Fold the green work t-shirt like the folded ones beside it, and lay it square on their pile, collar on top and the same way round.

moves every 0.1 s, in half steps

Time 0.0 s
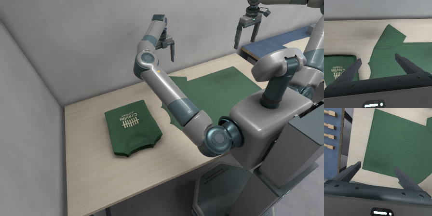C547 R615653517500600500413500451128e685583467 L487668503500600500587500549128e471615420

R500498497 L500498497
hold
R501496499
R504494498501500501500
R510492501
R516488501502502504500
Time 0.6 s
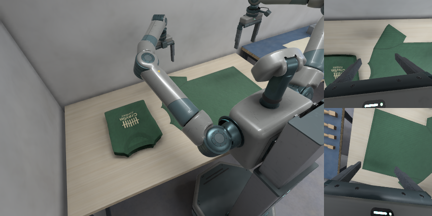C547 R616652517500600500413500451128e685583466 L487668503500600500587500549128e472615420

R521486503503502505500e518504492
R526482504503502505500e523504486
R533482505505502507500e527504484
R536480505503504508500e533508484
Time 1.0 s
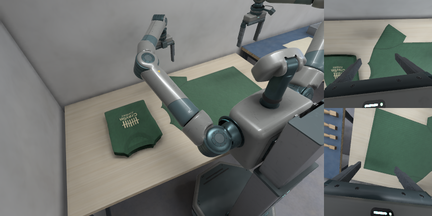C547 R620650518496600502412498452128e690584464 L487668503500600500587500549128e472615421

R542478508505504510500e539512481
R546478509505504510500e543516479
R549476509505504512500e547518478
R553476507505504512500e551522476
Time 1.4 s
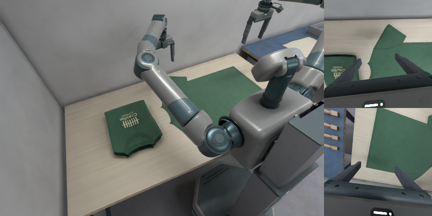C547 R627647520490599504411493454128e697586460 L487668503500600500587500549128e472615421

R556478507506502514500e554526476
R560480505505502515500e557532473
R561482506507502517500e558536474
R563484505505502518500e559540473
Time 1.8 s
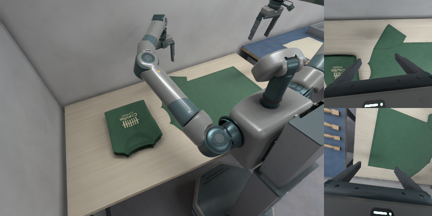C547 R637644521482598507412487455128e707591455 L487668503500600500587500549128e472615421

R563486505505500518500e561546474
R561490504507500519500e560552475
R560494505507498519500e560558478
R557498505508498521500e558564480
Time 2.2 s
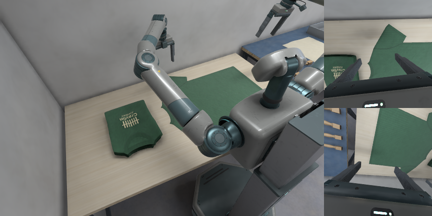C547 R647642523471595511414478455128e718600450 L487668503500600500587500549128e472615421

R554504505507496522500e554570484
R548508503507494522500e552576487
R543512503506492524500e548580492
R536514505508490524500e542582498
